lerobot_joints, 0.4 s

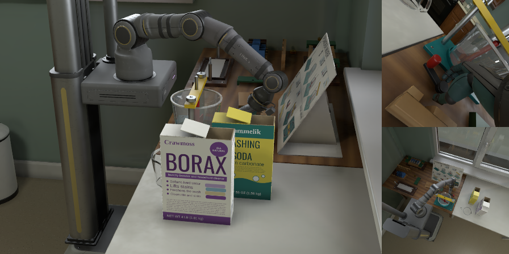R joints 21 71 -5 51 -10 92 158, 449 -227 14, 0 0 -100, -100 -1 0, 41, tips 13 12 104, 18 66 105, 3 66 105. Torso joints 540. Base. Camera 578 -1877 821, -15 89 -42, 99 16 -1
{"j1.pos": 20.8, "j2.pos": 70.7, "j3.pos": -5.3, "j4.pos": 51.2, "j5.pos": -9.5, "j6.pos": 92.3, "j7.pos": 157.7, "grip.pos": 51, "thumb_x.pos": 12.8, "thumb_y.pos": 12.5, "thumb_z.pos": 104.5, "index_x.pos": 17.9, "index_y.pos": 65.7, "index_z.pos": 105.3, "middle_x.pos": 3.4, "middle_y.pos": 66.3, "middle_z.pos": 104.8, "t1.pos": 540.4, "forward.pos": 0.0, "left.pos": 0.0, "turn_left.pos": 0.0}

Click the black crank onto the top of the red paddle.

{"j1.pos": 20.9, "j2.pos": 70.6, "j3.pos": -5.3, "j4.pos": 51.3, "j5.pos": -9.5, "j6.pos": 92.3, "j7.pos": 157.7, "grip.pos": 38, "thumb_x.pos": 12.8, "thumb_y.pos": 17.5, "thumb_z.pos": 104.5, "index_x.pos": 17.9, "index_y.pos": 59.3, "index_z.pos": 105.3, "middle_x.pos": 3.4, "middle_y.pos": 61.1, "middle_z.pos": 104.8, "t1.pos": 540.4, "forward.pos": -0.1, "left.pos": 0.0, "turn_left.pos": 0.0}
